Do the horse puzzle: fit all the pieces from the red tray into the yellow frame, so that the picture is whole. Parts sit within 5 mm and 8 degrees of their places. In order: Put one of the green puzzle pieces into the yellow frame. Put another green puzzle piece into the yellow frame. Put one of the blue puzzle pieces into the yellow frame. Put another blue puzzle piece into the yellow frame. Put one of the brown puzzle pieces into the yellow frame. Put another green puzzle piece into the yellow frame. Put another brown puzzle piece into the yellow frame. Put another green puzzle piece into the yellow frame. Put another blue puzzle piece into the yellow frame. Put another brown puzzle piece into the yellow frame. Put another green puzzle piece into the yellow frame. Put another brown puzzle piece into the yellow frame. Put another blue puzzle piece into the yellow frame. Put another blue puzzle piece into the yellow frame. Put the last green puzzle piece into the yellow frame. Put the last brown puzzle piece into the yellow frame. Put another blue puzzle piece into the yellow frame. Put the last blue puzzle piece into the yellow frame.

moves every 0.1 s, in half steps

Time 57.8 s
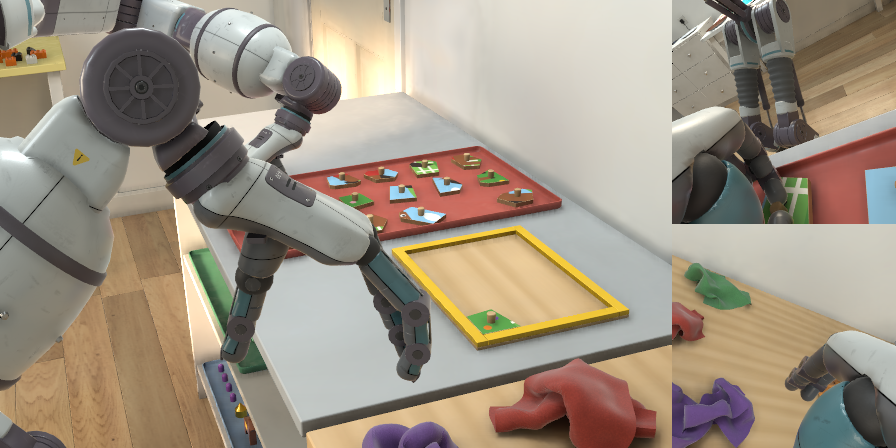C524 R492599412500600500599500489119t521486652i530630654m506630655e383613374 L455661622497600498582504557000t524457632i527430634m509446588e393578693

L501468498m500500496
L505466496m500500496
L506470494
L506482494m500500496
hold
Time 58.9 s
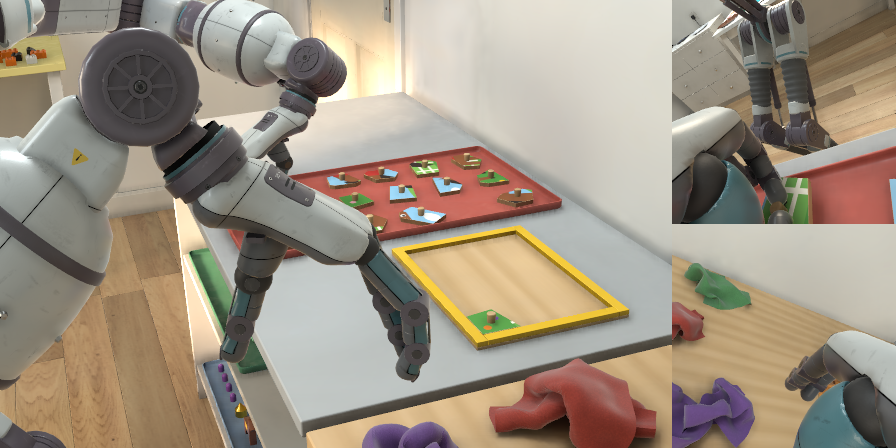C524 R492599412500600500599500489119t521486652i530630654m506630655e383613374 L459653618497600498579503562000t524457632i527430634m509445579e395579692

L561498447498468499500
L569500442500464500500
L571500438499462497500
L569500437499462497500
L568498439499462497500e536526476
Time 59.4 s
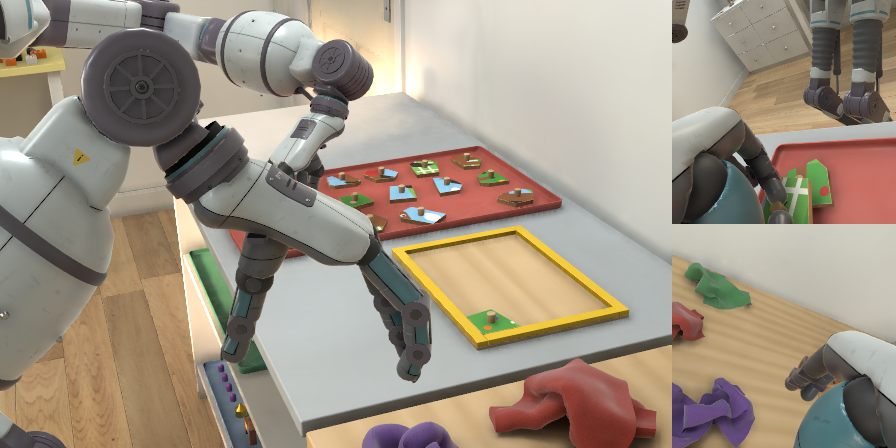C524 R492599412500600500599500489119t521486652i530630654m506630655e383613374 L476653602498600498555503584000t524457632i527430634m509444578e405590685

L571498438499462497500e537524475
L571500438499462497500e535526474
L571500438496462498500e536528472
L571500438497462496500e534526471
L571498438499462497500e535524469
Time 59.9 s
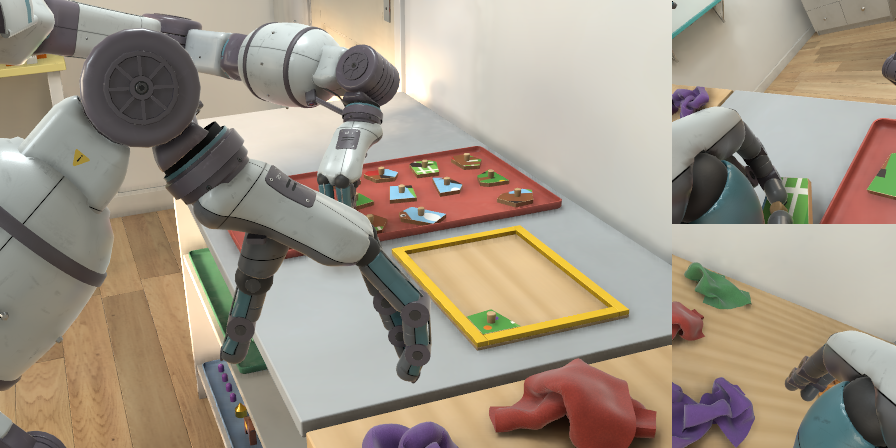C524 R492599412500600500599500489119t521486652i530630654m506630655e383613374 L495653586499600497523503597000t524457632i527430634m509444578e416597677

L571500438499460497500e535522469
L571500438499460497500e535520469
L569500437497462496500
L569498437497462496500
L568500439499462497500
